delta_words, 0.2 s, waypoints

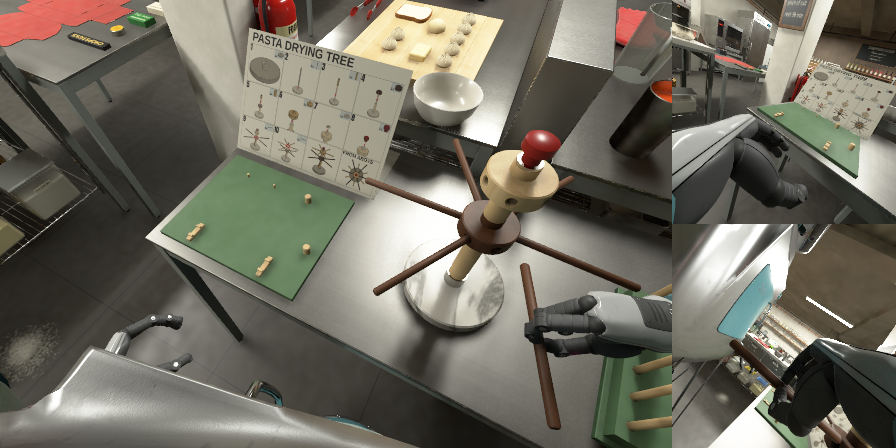R 232 400 118, -64 77 5, -75 -64 18, 1, tips 19 34 106, 19 55 108, 7 45 63. L -270 573 168, 76 50 42, 49 -1 -87, 54, tips 15 -12 124, 21 -81 125, 4 -81 125. Base. Camera 635, 0 81 59, 100 0 0

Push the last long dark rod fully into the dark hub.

R right 2 down 21 near 1 tipaway 2 ccw 7 tipright 6 close 1t501507497i502492496m500500500 L right 0t500500500m500500500
